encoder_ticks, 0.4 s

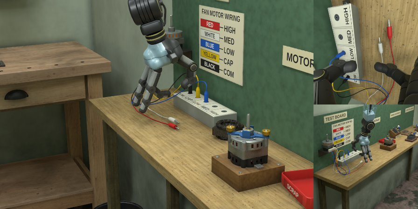R joints 3 67 -14 101 -54 -13 -111, 755 -177 90, 34 -8 -94, -88 33 -34, 38, tips 0 -32 158, 30 123 159, 0 29 160, -30 125 157. Torso joints 844. Camera -238 -1357 522, 59 76 -29, 78 -62 -3
2087,2812,1891,3194,1431,1899,786,38,0,-32,158,30,123,159,0,29,160,-30,125,157,844

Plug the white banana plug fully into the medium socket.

1961,2836,1835,3183,1434,2035,763,38,0,-32,158,30,125,156,0,30,160,-30,124,157,844
